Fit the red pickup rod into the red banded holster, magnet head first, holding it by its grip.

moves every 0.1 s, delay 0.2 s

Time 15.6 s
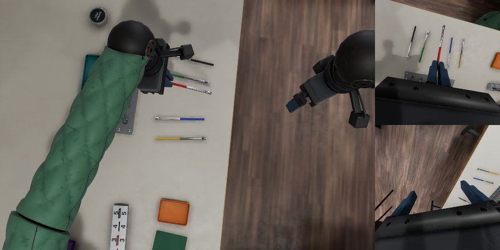C580 R570683299500600500412500453110e691644268 L488702312520598498488501401005e437638192

L477476495502500519500
L476480495503500519500
L475482494503500519500
L477486494502500519500
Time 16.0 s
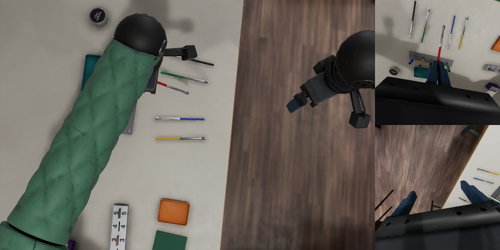C580 R570683299500600500412500453110e691644268 L478692311492600502488501401005e441624189

L478488494502500519500e516484505
L480490494502500519500e516485505
L482492494502500518500e515489506
L484495494503500519500e516491508
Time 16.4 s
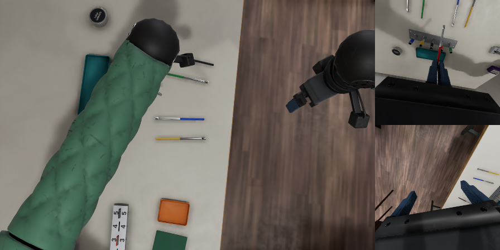C580 R570683299500600500412500453110e691644268 L468687309464593504488500401005e445614187

L486497494503500519500e517493509
L489499494502500518500e519495512
L491500494502500518500e520497513
L496501495502500515500e512508514
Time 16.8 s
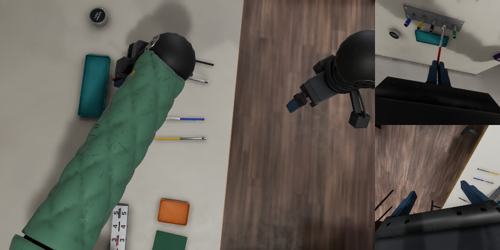C580 R570683299500600500412500453110e691644268 L462687307440579507488500401005e450607188

L498501496502500511500e503517513
L498500497501500507500e502516511
L499500498
L500499498500500501500
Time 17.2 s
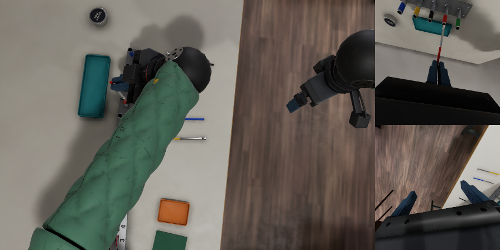C580 R570683299500600500412500453110e691644268 L461688305427567509488500401005e452608190

hold
hold
hold
hold
